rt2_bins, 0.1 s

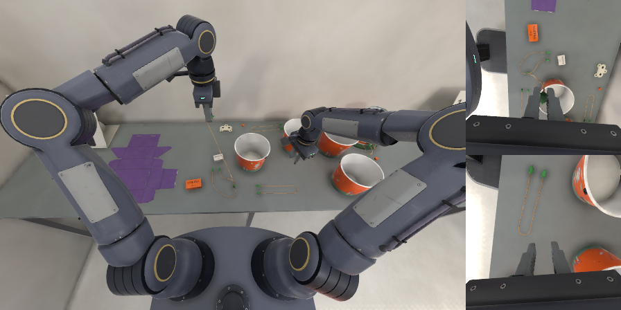R 442 -265 191, 0 0 -100, 93 37 0, 25. L 472 79 407, 1 0 -100, 100 2 1, 10. Base. Head 0 54. Camera 46 -1 776, 58 0 -81, 0 -100 0

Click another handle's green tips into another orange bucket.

0 128 128 128 128 128 128 198 130 130 141 129 128 127 255 128 128 128 128 128
